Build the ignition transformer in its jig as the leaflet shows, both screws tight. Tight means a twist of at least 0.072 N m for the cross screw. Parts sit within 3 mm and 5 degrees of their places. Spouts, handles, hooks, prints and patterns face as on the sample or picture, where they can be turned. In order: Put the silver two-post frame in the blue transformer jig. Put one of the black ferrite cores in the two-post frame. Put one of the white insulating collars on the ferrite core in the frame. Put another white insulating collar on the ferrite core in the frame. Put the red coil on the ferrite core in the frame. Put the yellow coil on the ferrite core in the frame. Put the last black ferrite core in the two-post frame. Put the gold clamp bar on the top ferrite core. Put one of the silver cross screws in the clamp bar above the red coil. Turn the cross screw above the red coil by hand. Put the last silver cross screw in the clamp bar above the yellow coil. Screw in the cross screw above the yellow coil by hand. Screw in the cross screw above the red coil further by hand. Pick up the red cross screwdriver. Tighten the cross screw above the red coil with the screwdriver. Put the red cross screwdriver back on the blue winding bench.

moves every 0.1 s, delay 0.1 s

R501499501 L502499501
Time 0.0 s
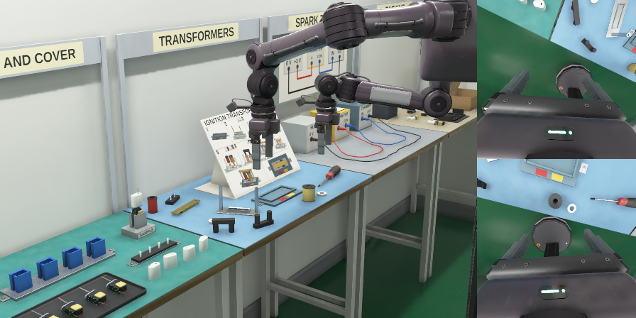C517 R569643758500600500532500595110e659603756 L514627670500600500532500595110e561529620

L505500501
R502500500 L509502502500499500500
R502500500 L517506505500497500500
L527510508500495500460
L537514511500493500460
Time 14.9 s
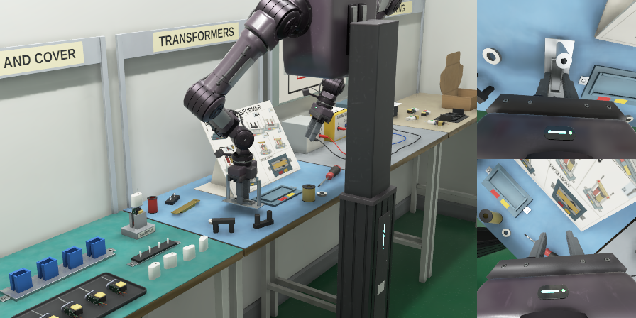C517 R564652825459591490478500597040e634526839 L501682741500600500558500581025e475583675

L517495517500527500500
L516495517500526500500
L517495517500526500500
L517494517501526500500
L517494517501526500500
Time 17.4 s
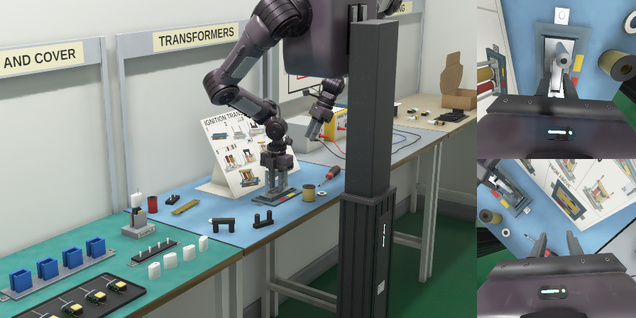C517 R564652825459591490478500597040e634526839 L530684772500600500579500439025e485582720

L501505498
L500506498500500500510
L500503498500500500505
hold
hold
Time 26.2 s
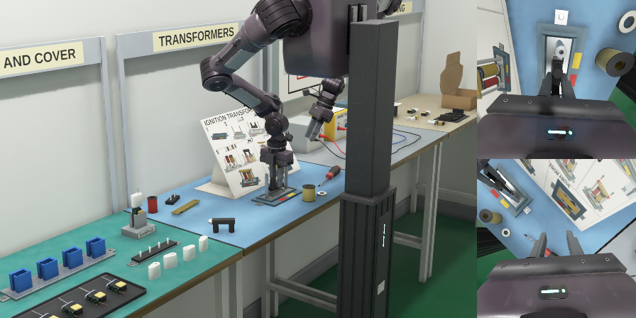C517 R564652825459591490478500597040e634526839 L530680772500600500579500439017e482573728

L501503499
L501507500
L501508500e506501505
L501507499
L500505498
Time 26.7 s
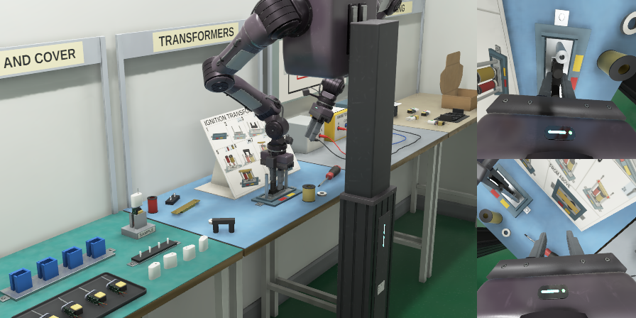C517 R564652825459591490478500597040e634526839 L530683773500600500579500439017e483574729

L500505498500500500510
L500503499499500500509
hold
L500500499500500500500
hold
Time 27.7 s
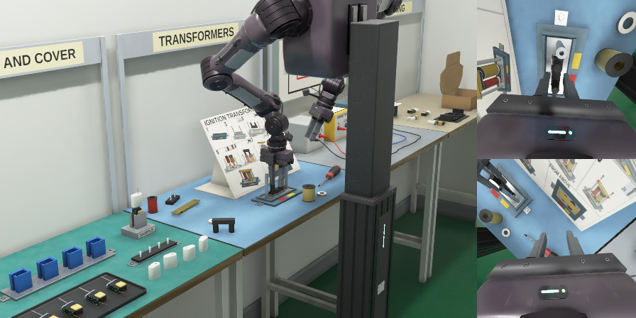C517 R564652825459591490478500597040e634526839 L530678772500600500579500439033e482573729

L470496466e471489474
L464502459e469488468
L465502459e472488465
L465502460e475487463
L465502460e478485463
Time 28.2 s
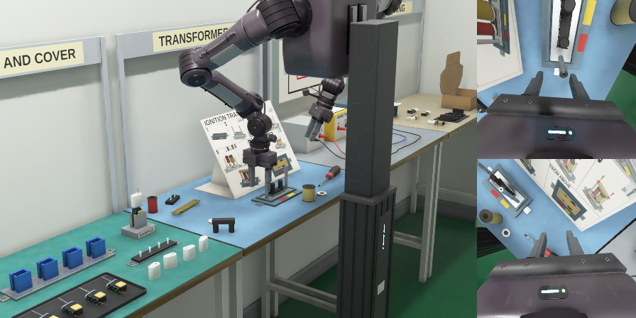C517 R563652825459591490478500597040e634526839 L513676754500600500579500439053e467566714

L466503460e480484462
L466502460e484485460
L465502460e489490452
L464502460e493490450
L465503460e498492450
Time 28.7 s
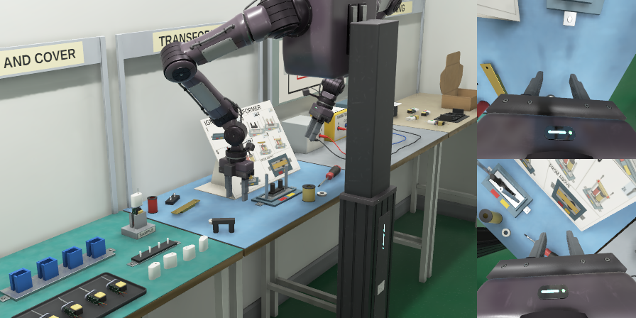C517 R564652825459591490478500597040e634526839 L493677733500600499579499439053e457559691

L466503461
L471504465
L476505474
L486509484e504501485
L495510494e505508493
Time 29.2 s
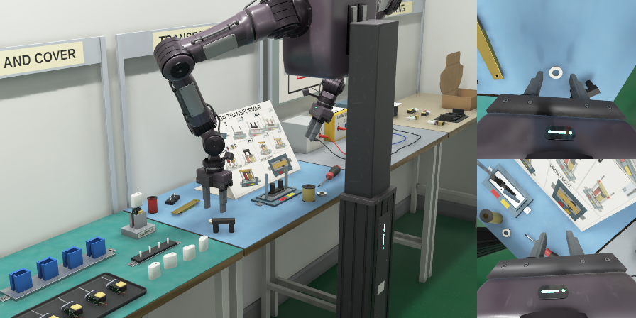C517 R563652825459591490478500597040e634526839 L477680715500600499579500439053e456553670

L500506498
hold
L501500499
L501500499
hold
L501503500
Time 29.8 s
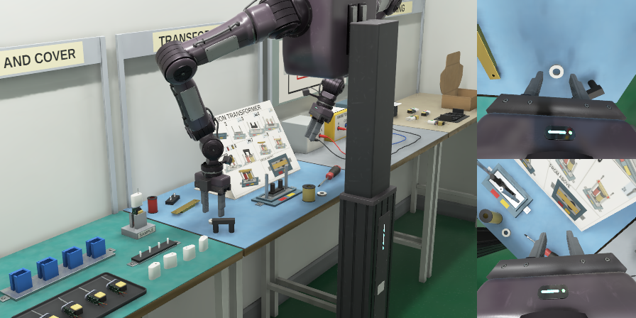C517 R563652825459591490478500597040e634526839 L477682714500600499579499439053e458556668

L501507500501500500500
L501512500
L501514500
L501512500
L501508499
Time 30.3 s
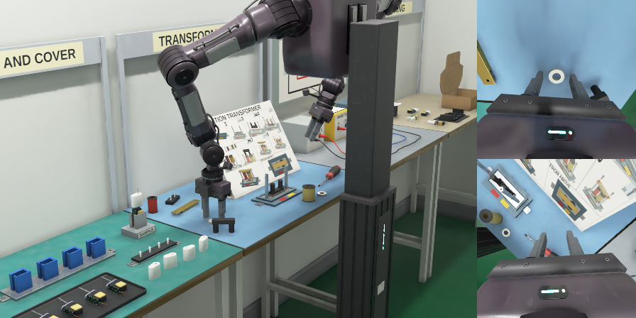C517 R563652825459591490478500597040e634526839 L477688715500600500579500439053e459559670

hold
L500501499
L500500499500500501460
L500500499500500500460
L500499499500500500460
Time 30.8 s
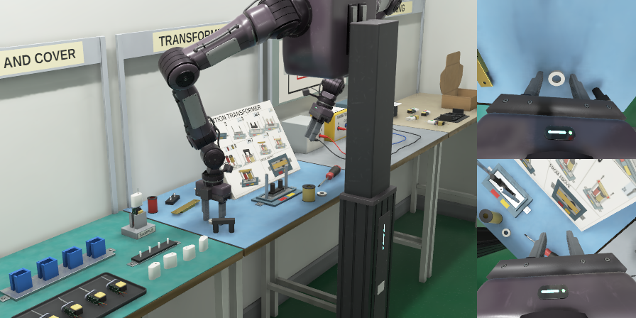C517 R563652825459591490478500597040e634526839 L477689715500600500579500439053e459560671

L500499499
L500500499500500500460
L501500499500500500467
L501499499
L501495499
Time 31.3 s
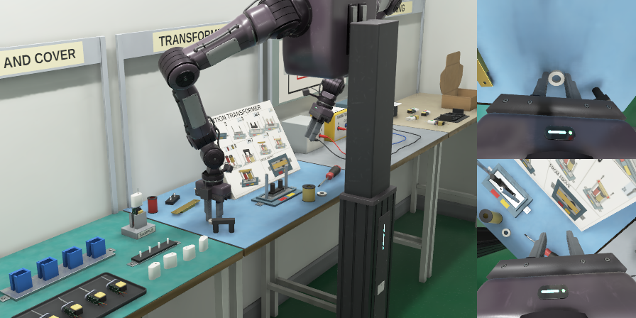C517 R564652825459591490478500597040e634526839 L477689715500600500579500439032e459560671

L501489500
L506483506
L513478514
L522476523e496498513
L529477529e496502522
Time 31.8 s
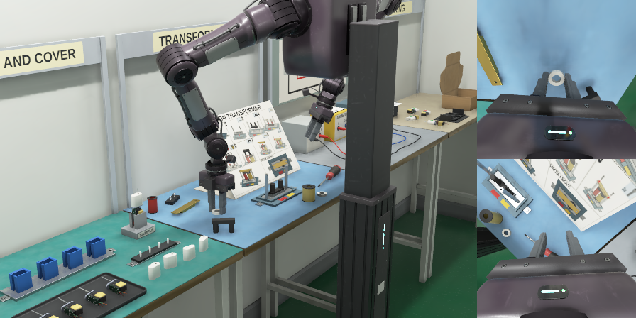C517 R563652825459591490478500597040e634526839 L481681719500600500579500439032e458558670

L531477533e497505527
L532477533e499507530
L532477533e501508533
L531477532e503508536
L531477532e505507539
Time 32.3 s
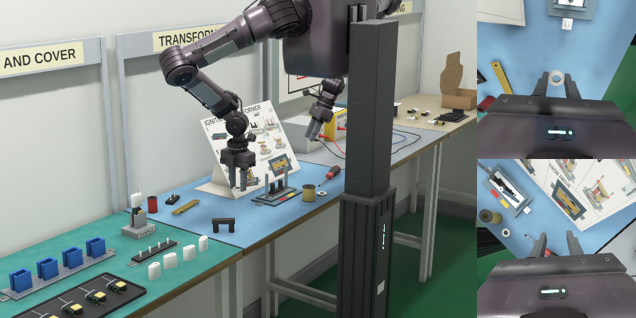C517 R563652825459591490478500597040e634526839 L498668737500600500579500439032e457560684

L531478533e507507541
L531478533e510506542
L532478533e513505543
L533484534e516500548
L532494533e519497550
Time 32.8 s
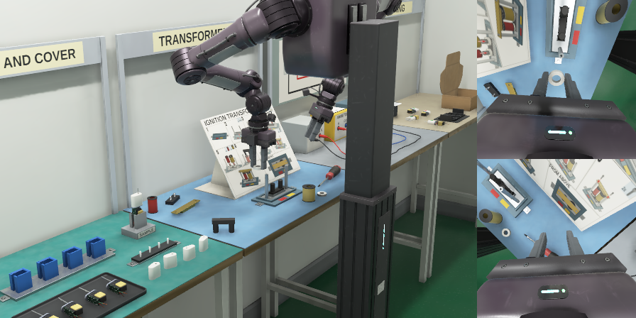C517 R564652825459591490478500597040e634526839 L516656756500600500579500439032e462564707

L526513526e521504537
L519530518
L510533509
L503528501e510516498
L500520498e506512495
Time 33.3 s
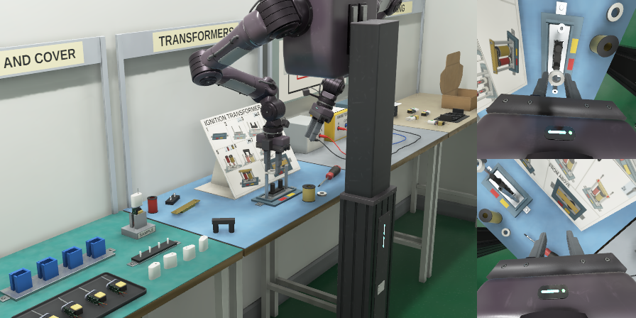C517 R564652825459591490478500597040e634526839 L526667768500600499579500439032e474568724

L499513498501500500500
L500507499
L501503499
hold
hold
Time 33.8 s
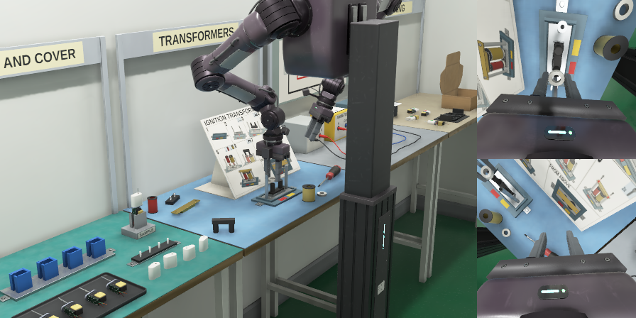C517 R564652825459591490478500597040e634526839 L526673767500600500579500439032e476572722

hold
hold
hold
L501504499
L501508500
L501509499
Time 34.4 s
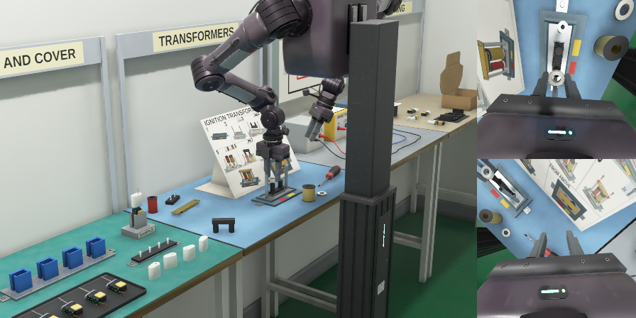C517 R564652825459591490478500597040e634526839 L526673767500600500579500439032e476572722

L500509499
L500513499
L500516499
L501514498
L501509499500500500510
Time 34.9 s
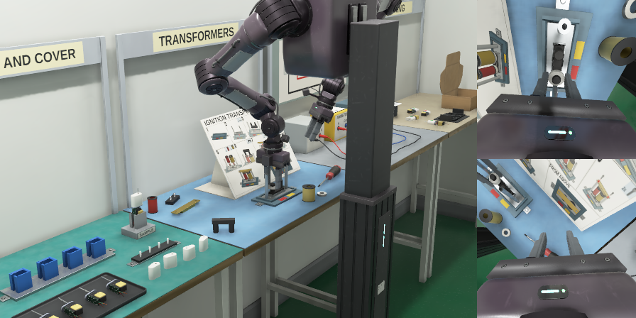C517 R564652825459591490478500597040e634526839 L527680768500600500579500439032e478575722

L500504499
hold
hold
hold
hold
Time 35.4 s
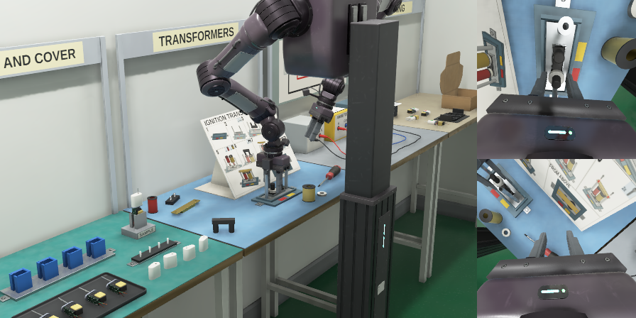C517 R564652825459591490478500597040e634526839 L527683768500600500579500439042e479576722

L501498499
L501494499
L500491499
L500494499e500508490
Le506520479
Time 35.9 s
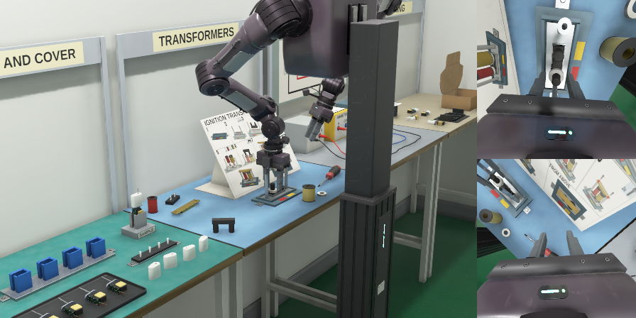C517 R564652825459591490478500597040e634526839 L527680768500600500579500439042e479575722

Le511524474
Le514523474
Le516523475
Le518522477
Le520520478
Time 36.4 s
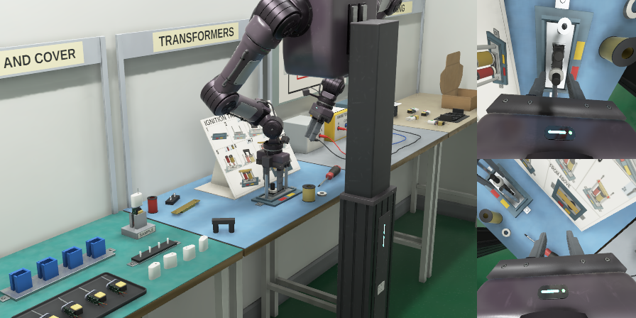C517 R564652825459591490478500597040e634526839 L527680768500600500579500439042e484587709

L500499499e521518478
Le523516479
Le524515481
Le524513482
Le524511483
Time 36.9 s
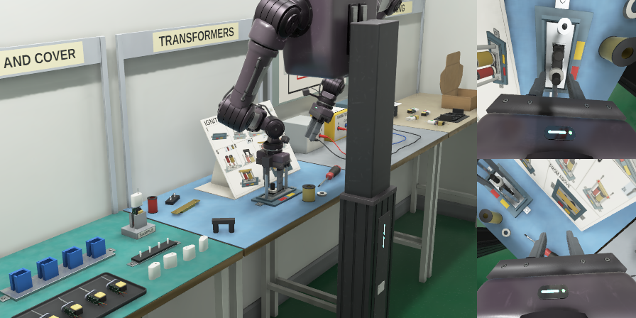C517 R564652825459591490478500597040e634526839 L527680768500600500579500439042e496597697

Le524509484
Le522507485
L500500499501500500511e520506487
L501491499e520505489
L503478499
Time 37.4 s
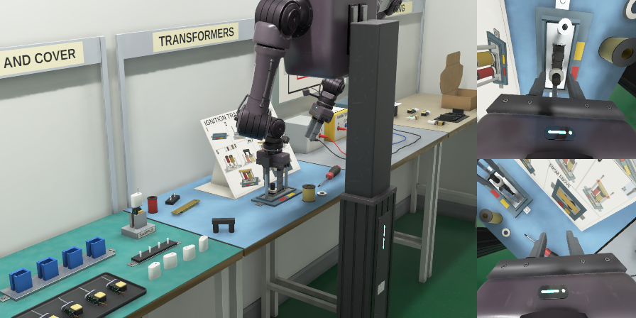C517 R564652825459591490478500597040e634526839 L527680768500600500579500439042e509602688

L512470501
L526470503
L537480505
L544494506
L547505507
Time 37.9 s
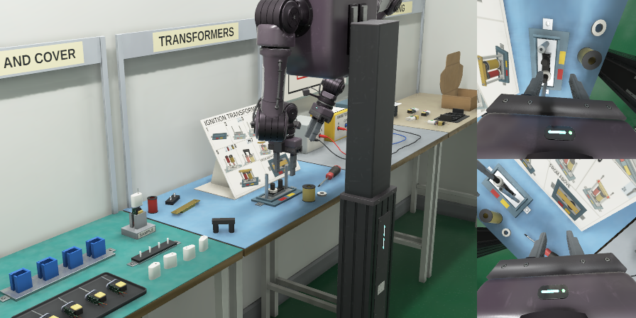C517 R564652825459591490478500597040e634526839 L540667770500600500579500439053e521603686

L547510507
L547512506
L546513505
L538517504
L526521503
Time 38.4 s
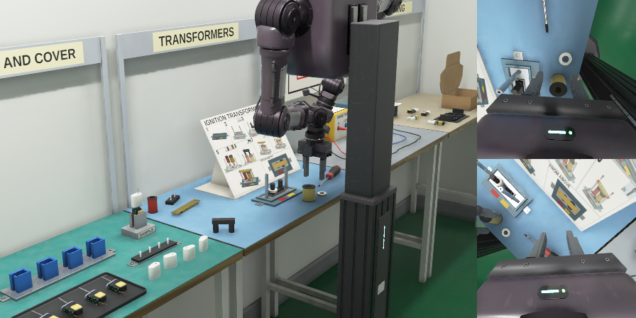C517 R564652825459591490478500597040e634526839 L565674773500600500579500439053e522603697

L513520501
L505515500
L501508499
hold
L500500498
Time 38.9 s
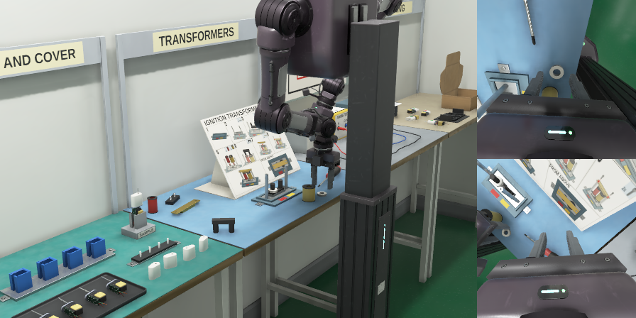C517 R563652825459591490478500597040e634526839 L570682774500600500579500439053e523601704

hold
hold
Le505500498
Le507501494
Le508502493
Le508502494
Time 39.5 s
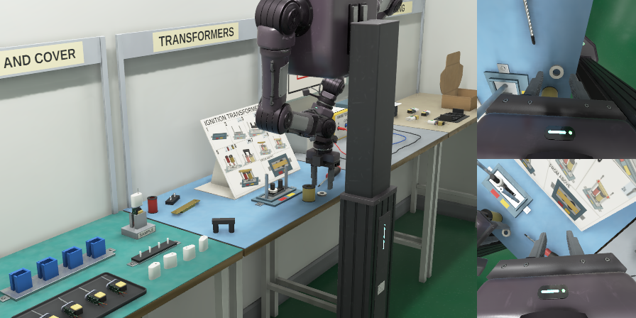C517 R564652825459591490478500597040e634526839 L570682774500600500579500439053e524602702

L500501499
L500504498500500500500
L500508498
L500513499
L500514499
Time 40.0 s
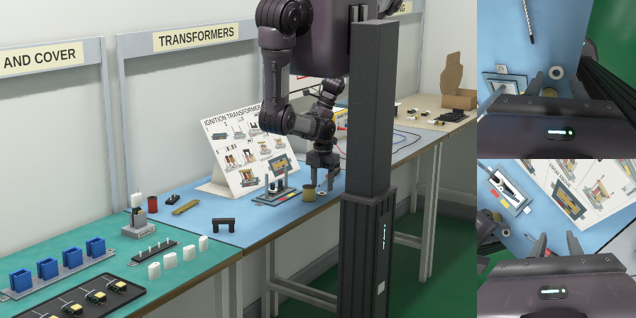C517 R564652825459591490478500597040e634526839 L570684774500600500579500439053e526602701

L500510499
L500505498
L500502498
hold
hold
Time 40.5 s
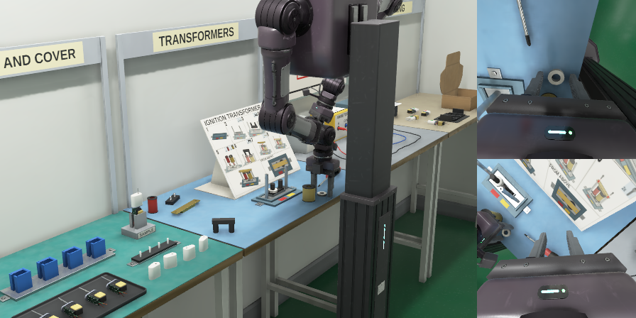C517 R564652825459591490478500597040e634526839 L570689774500600500579500439053e526602702

L500499499500500500460
L500499499500500500460
L500499499500500500460
L500500499500500500460
L500500499500500500467
hold
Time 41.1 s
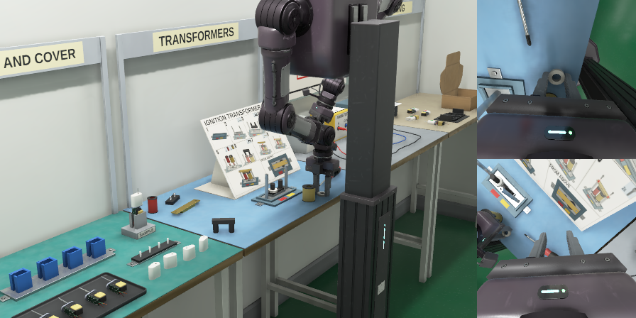C517 R564652825459591490478500597040e634526839 L570689774500600500579500439031e526602703

L500498499
L500493499
L500485498
L499476497
L494467495
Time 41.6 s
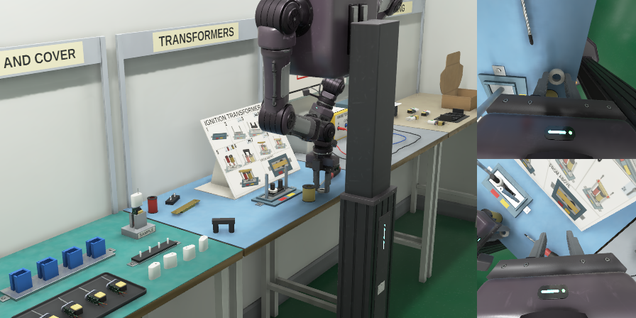C517 R564652825459591490478500597040e634526839 L570685774500600500579500439031e526602701

L486462491
L476466486
L465478482
L457488486
L453493497
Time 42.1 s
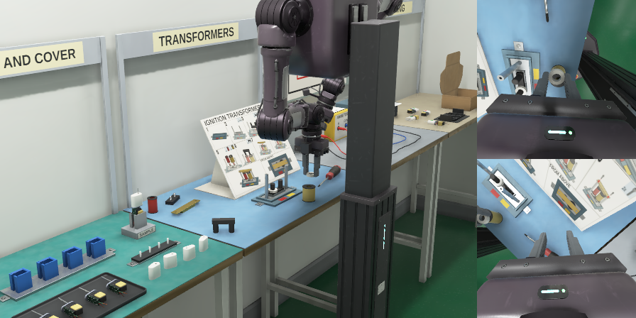C517 R564652825459591490478500597040e634526839 L557669768500600500579500439031e523603688

L454495510
L458495519
L467499520
L479508514
L489513506
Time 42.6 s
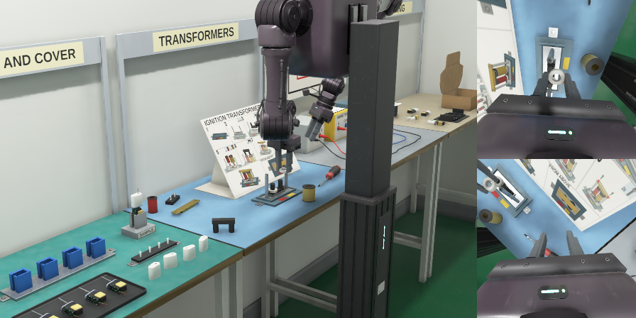C517 R564652826459591490478500597040e634526839 L536667776501600499579499439031e524603688

L495511501
L499508499
L501504499
hold
L500500499
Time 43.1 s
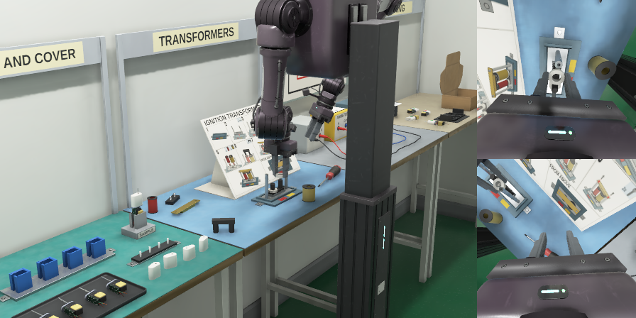C517 R564652825459591490478500597040e634526839 L534672777500600500579500439031e521603690

L500500499
hold
hold
L500504498
L499508498
L499509498
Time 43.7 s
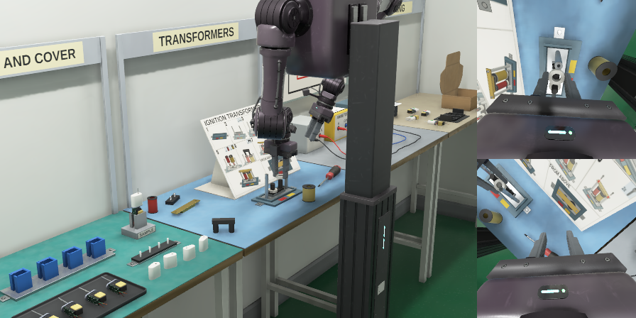C517 R564652825459591490478500597040e634526839 L534674777500600500579500439031e521603691

L500510499500501501500
L500513499
L500516499
L500514499
L500509499501500500511
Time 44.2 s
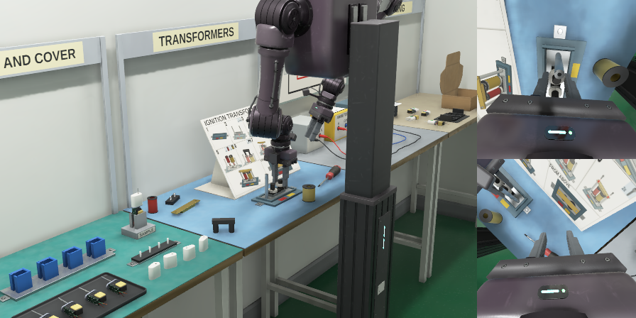C517 R564652825459591490478500597040e634526839 L533681777499600499579500438031e518603693

hold
hold
hold
hold
hold
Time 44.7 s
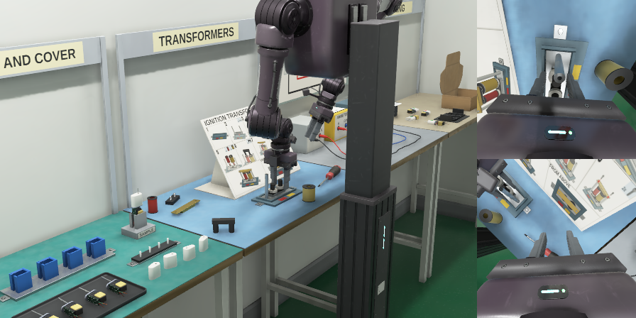C517 R564652825459591490478500597040e634526839 L533683777499600500579501438042e517603693

hold
L501494499
L500486499500500500511
L498475498
L495465496
L484460493
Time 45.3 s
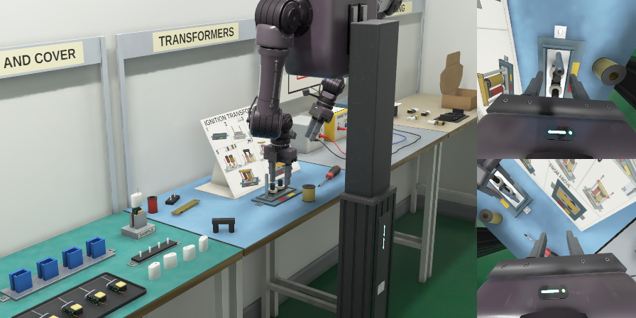C517 R564652825459591490478500597040e634526839 L533677777499600500579500438053e519603691

L471462489
L459473485
L452485482
L449496480
L448503481
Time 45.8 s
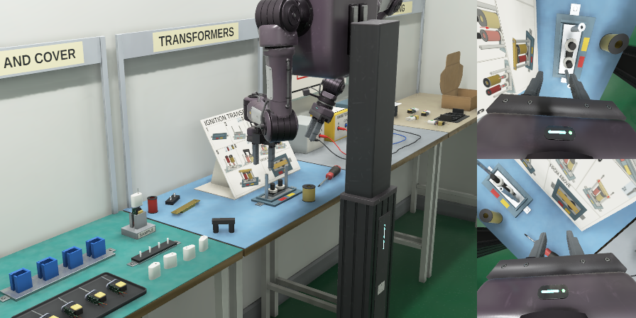C517 R564652825459591490478500597040e634526839 L516660771500600500579501438053e527603684

L448505481
L449506481
L449506481
L448505481500500500500
L449505482
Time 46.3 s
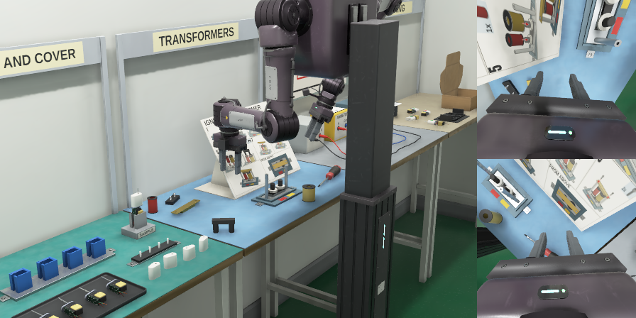C517 R564652825459591490478500597040e634526839 L487663761500600500578500438053e526603685

L449505481
L449505480
L448505481
L449506481
L449505481
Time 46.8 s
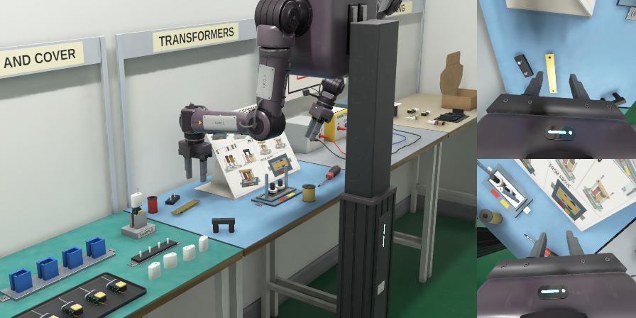C517 R564652825459591490478500597040e634526839 L458667752500600500579500438053e516603689

L449505481
L450505481
L455506483e467488501
L463507486
L479509492
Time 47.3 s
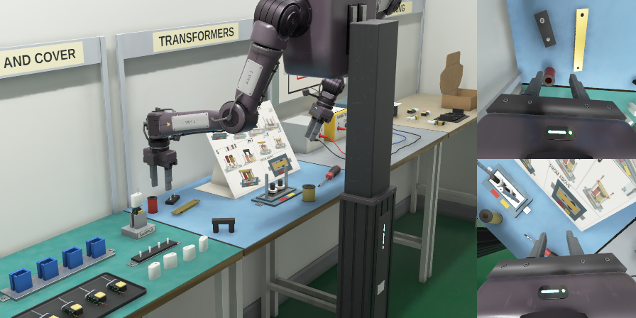C517 R563652825459591490478500597040e634526839 L431670742500600500579500438053e497598691

L493510496
L500507498
hold
hold
hold
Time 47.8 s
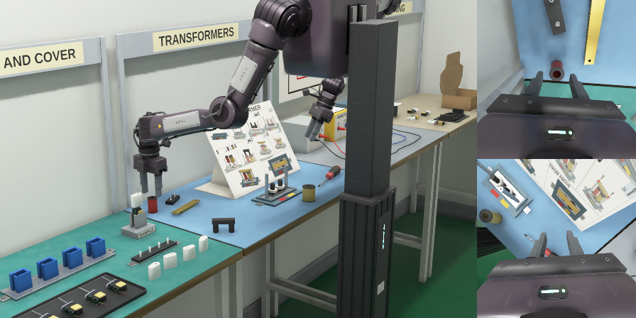C517 R564652825459591490478500597040e634525839 L425674740500600500579500438053e491595690

L501504499
L502511499
L502518499
L502522499
L501519498
